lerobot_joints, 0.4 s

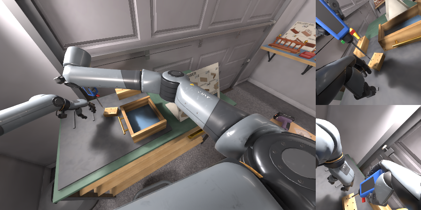R joints 84 12 -65 68 52 -67 46, 658 183 266, 4 -1 -100, 88 47 3, 34, tips -1 21 121, 25 66 124, 6 77 124, -14 68 120. L joints 66 70 -80 91 105 -35 -26, 639 250 103, 1 0 -100, -64 76 -1, 38, tips 17 -20 124, 26 -74 125, 6 -74 125, -15 -74 121. Torso joints 722. Base. Camera 125 -26 634, 62 -22 -75, -33 -94 0
{"right_j1.pos": 83.6, "right_j2.pos": 11.6, "right_j3.pos": -65.3, "right_j4.pos": 68.1, "right_j5.pos": 51.6, "right_j6.pos": -67.4, "right_j7.pos": 46.4, "right_grip.pos": 35, "right_thumb_x.pos": -0.6, "right_thumb_y.pos": 20.9, "right_thumb_z.pos": 120.6, "right_index_x.pos": 25.2, "right_index_y.pos": 65.6, "right_index_z.pos": 123.5, "right_middle_x.pos": 5.6, "right_middle_y.pos": 77.0, "right_middle_z.pos": 124.1, "right_ring_x.pos": -14.5, "right_ring_y.pos": 67.8, "right_ring_z.pos": 120.2, "left_j1.pos": 65.7, "left_j2.pos": 70.1, "left_j3.pos": -80.0, "left_j4.pos": 91.0, "left_j5.pos": 105.1, "left_j6.pos": -34.9, "left_j7.pos": -25.6, "left_grip.pos": 39, "left_thumb_x.pos": 16.7, "left_thumb_y.pos": -19.5, "left_thumb_z.pos": 123.7, "left_index_x.pos": 26.0, "left_index_y.pos": -73.5, "left_index_z.pos": 124.6, "left_middle_x.pos": 5.6, "left_middle_y.pos": -74.1, "left_middle_z.pos": 125.1, "left_ring_x.pos": -15.0, "left_ring_y.pos": -74.3, "left_ring_z.pos": 121.2, "t1.pos": 722.1, "forward.pos": 0.0, "left.pos": 0.0, "turn_left.pos": 0.0}

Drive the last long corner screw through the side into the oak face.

{"right_j1.pos": 80.9, "right_j2.pos": 16.9, "right_j3.pos": -66.1, "right_j4.pos": 77.6, "right_j5.pos": 46.5, "right_j6.pos": -66.6, "right_j7.pos": 47.9, "right_grip.pos": 20, "right_thumb_x.pos": 15.6, "right_thumb_y.pos": 66.1, "right_thumb_z.pos": 103.4, "right_index_x.pos": 23.0, "right_index_y.pos": 43.7, "right_index_z.pos": 114.6, "right_middle_x.pos": 6.6, "right_middle_y.pos": 62.0, "right_middle_z.pos": 120.0, "right_ring_x.pos": -13.5, "right_ring_y.pos": 60.1, "right_ring_z.pos": 117.6, "left_j1.pos": 65.8, "left_j2.pos": 70.2, "left_j3.pos": -80.1, "left_j4.pos": 91.4, "left_j5.pos": 104.9, "left_j6.pos": -34.8, "left_j7.pos": -25.2, "left_grip.pos": 37, "left_thumb_x.pos": 16.7, "left_thumb_y.pos": -20.0, "left_thumb_z.pos": 123.7, "left_index_x.pos": 25.4, "left_index_y.pos": -72.7, "left_index_z.pos": 124.4, "left_middle_x.pos": 5.6, "left_middle_y.pos": -73.6, "left_middle_z.pos": 124.6, "left_ring_x.pos": -14.9, "left_ring_y.pos": -73.7, "left_ring_z.pos": 121.2, "t1.pos": 722.2, "forward.pos": 0.0, "left.pos": 0.0, "turn_left.pos": 0.0}
